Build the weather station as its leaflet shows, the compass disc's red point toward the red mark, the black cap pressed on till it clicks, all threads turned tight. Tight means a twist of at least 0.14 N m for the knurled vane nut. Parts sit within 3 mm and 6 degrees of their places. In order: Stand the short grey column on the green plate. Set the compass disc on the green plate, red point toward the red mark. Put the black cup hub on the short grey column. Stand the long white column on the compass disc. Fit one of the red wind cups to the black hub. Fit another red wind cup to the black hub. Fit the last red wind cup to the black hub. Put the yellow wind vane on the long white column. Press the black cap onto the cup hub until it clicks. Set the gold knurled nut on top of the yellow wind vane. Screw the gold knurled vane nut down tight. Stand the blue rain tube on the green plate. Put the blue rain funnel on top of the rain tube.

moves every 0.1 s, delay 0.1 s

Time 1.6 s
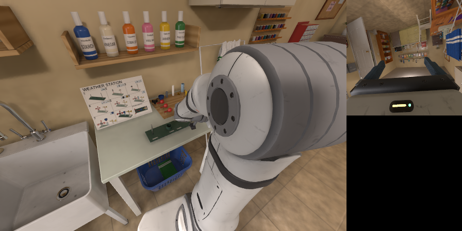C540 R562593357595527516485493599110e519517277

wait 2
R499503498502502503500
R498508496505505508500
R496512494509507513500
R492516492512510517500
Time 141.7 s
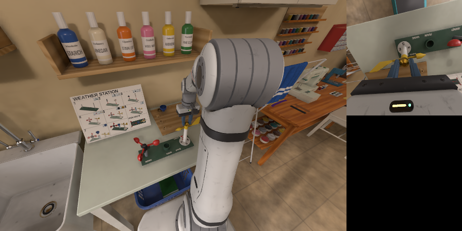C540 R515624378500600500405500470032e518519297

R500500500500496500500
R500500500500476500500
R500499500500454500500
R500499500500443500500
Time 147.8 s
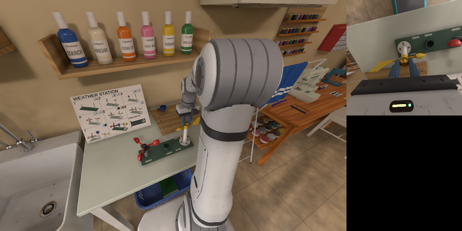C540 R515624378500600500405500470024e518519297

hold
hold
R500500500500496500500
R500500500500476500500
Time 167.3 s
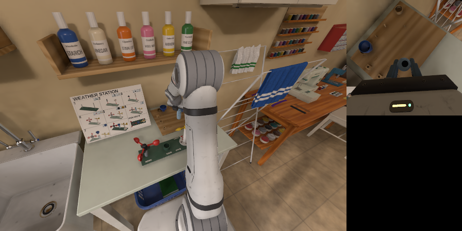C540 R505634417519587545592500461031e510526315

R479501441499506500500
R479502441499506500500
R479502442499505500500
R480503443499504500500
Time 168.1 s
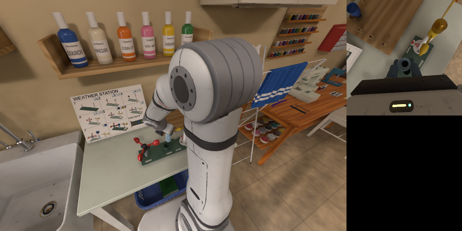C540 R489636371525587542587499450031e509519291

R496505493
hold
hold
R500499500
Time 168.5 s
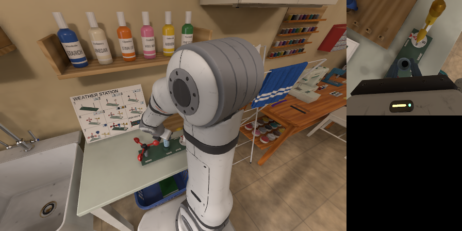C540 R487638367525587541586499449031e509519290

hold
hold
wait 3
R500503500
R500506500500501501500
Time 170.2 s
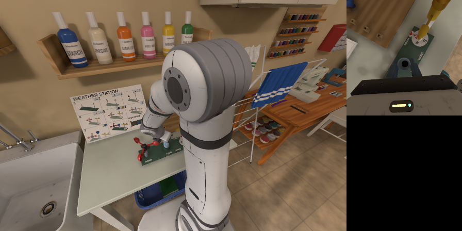C540 R487642367525588541586500448031e507519293

R500510500
hold
hold
R500501500
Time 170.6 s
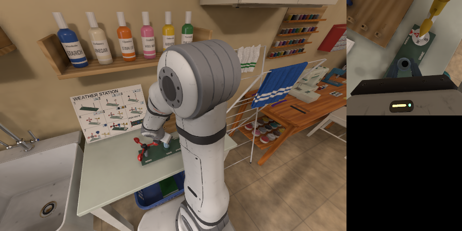C540 R487645367525588541586500448031e505520296

hold
R500501500499500500510
R500501500499500500509
hold
hold
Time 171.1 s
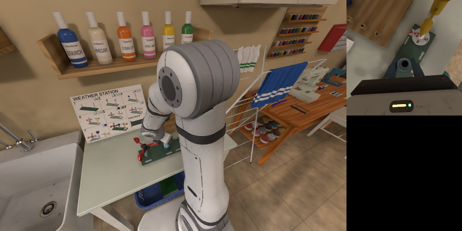C540 R487646367525588541586499448040e505520296

hold
hold
R498493497
R496486493
R493476490501499500500
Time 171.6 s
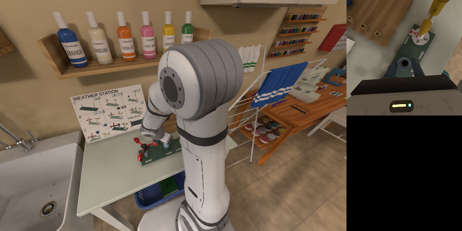C540 R486644366525588541586499448040e506520295

R491471493500498500532
R490474510500497500500
R490481531499496500500
R491491547499494500500
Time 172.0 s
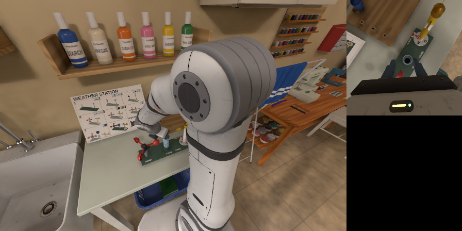C540 R482633367524588542587500451053e510518288

R492499555500492501500
R494504558500491501500
R495507558500490500500
R496509557500490500500
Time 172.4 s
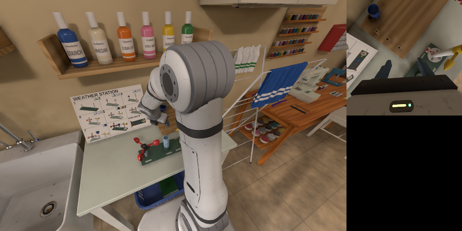C540 R479633391518589543593500462072e505521300

R496510557500489501500
R496511557499489501500
R496512557500489500500
R497513557500490500500
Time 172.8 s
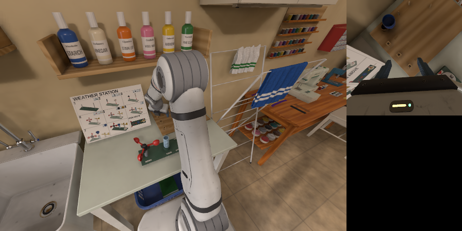C540 R477637416510589544597500477072e501528318

R497513556500490500500
R497514556500491500500
R497515555500492500500
R498515548500493501500
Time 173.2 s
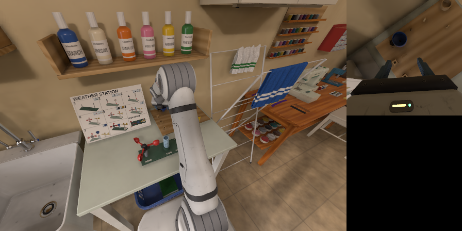C540 R476643440504590544600499491072e499540336

R499514539500495501500
R499511527501497500500
R499509517501498500500
R499505508
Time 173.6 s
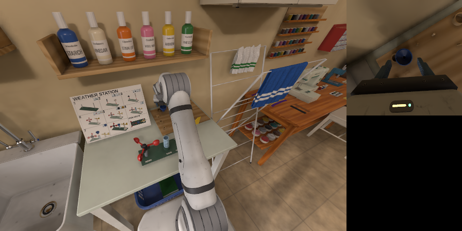C540 R475649455501590544600500498072e498552349

hold
hold
hold
hold
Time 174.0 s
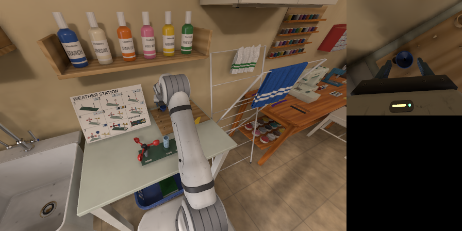C540 R475650456501590544600500498072e498554351

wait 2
R501508504
R501515507
R501516508
R500511506
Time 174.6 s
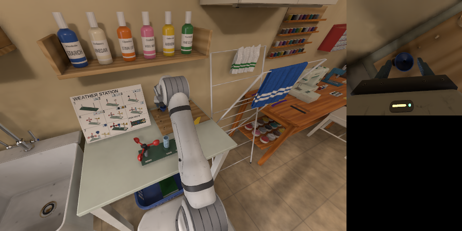C540 R475654459501590544600500498072e498558353

hold
R500501501
R500500499500500500460
R500500499500500500460
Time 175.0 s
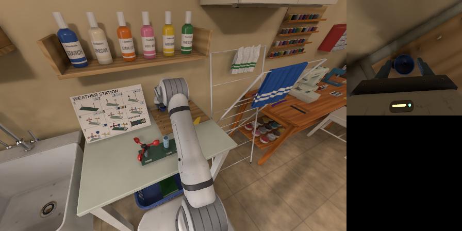C540 R475656460501590544600500498072e498559354

R500500500500500500460
R500499500500500500460
R500499500500500500460
R500500500500500500490
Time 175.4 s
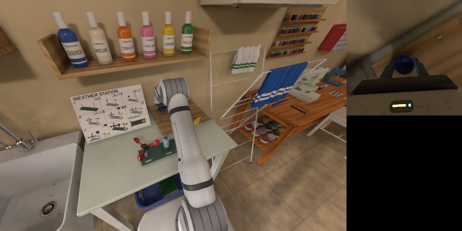C540 R475656459501590544600500498053e498559354

R500500500500500500490
R500500500500500500490
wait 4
R501493499
R501485498
R501477489
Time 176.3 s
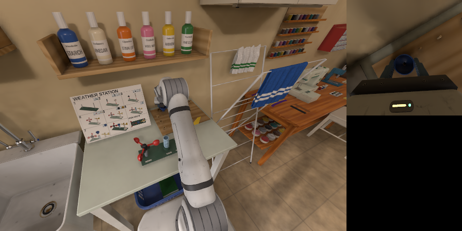C540 R475655459501590544600500498053e498559354

R502474478500501500500
R504474462500502500500
R506478450500502500500
R507481443500503500500
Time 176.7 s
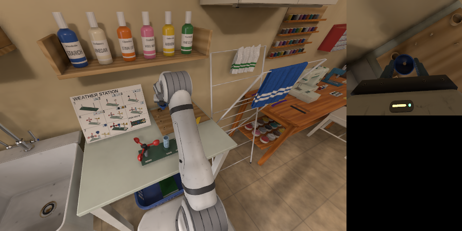C540 R476645450501590544600500497053e499548345

R507484442499504500500
R507485442499504499500
R507486442499504499500
R507487441499504500500
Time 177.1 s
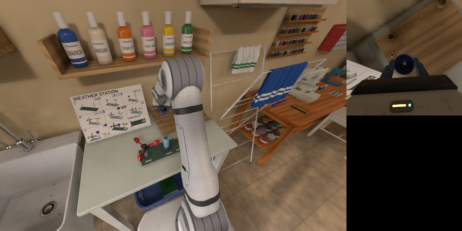C540 R479637425504589545600500492053e502532326

R507488441499504500500
R507489442499504500500
R507490442499503500500
R507491442499503500500
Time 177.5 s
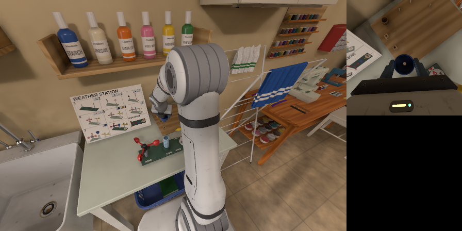C540 R482632400506590544599500486053e507522306

R507492443499503500500
R506495449499503500500
R505498458
R503501471
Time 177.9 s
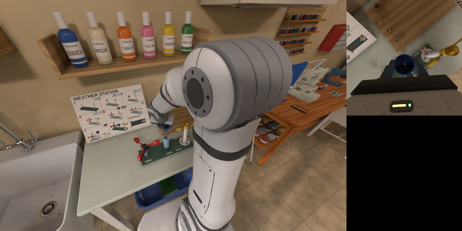C540 R485628376507590544598500482053e514518286

R502504482500501500500
R501503492
R500501498
hold
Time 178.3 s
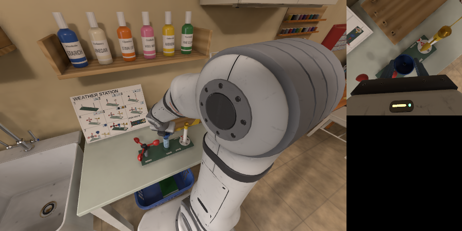C540 R486629367508590544598500481053e517517279

hold
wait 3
R500503500499500500500
R500506499
R499507500
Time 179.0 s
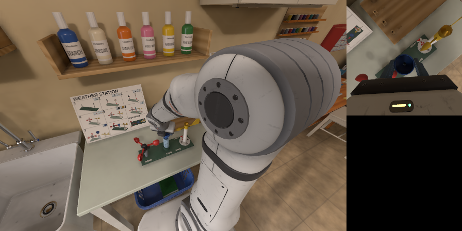C540 R486630367508590543598500481053e517517280

R500506500
R500503500
hold
hold
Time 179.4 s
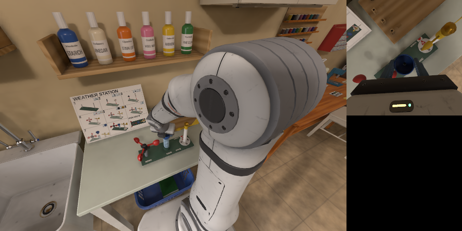C540 R486632367508590543598500481053e516517281

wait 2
R500504500
R501508500
R501507500
hold
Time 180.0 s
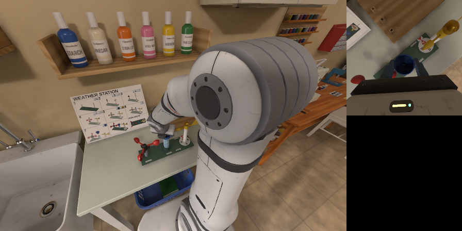C540 R486634367508590543598500481053e515517282

hold
hold
R500500500500500500510
hold
hold
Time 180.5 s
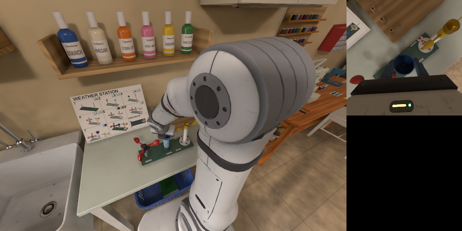C540 R486634367508590543598500481053e515517283

hold
hold
R500500500
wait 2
R499494497
R499487494
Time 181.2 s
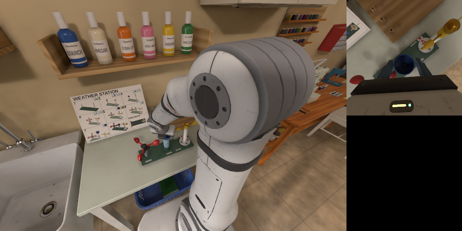C540 R486634367508590543598500481063e515517283

R498477489
R497469486500500500522
R497461484
R497456483
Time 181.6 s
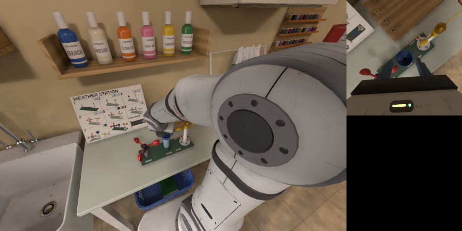C540 R485623362508590543598500481064e521517274

R498457486
R499464491
R499474496
R499483498
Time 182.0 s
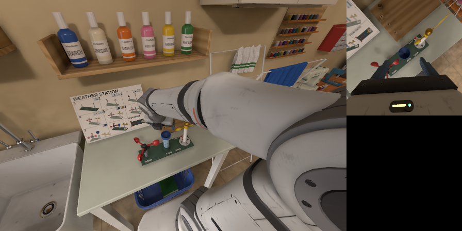C540 R484605356508590543598500481085e530519260

R499492499
R500497500
hold
hold
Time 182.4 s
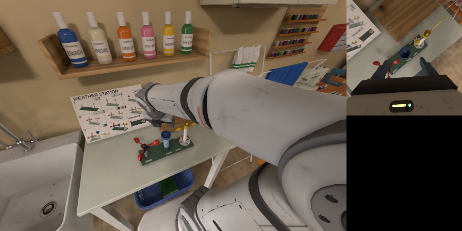C540 R484603356508590543598500481085e531519259

hold
hold
hold
hold
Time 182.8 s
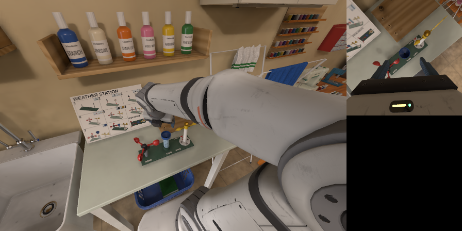C540 R484603356508590543598500481085e531519259

hold
hold
hold
hold
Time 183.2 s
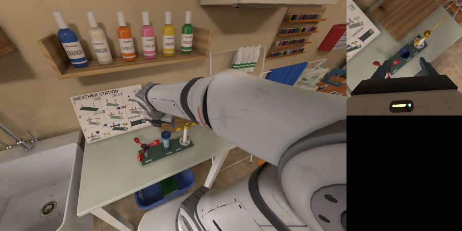C540 R484603356508590543598500481085e531519259

done
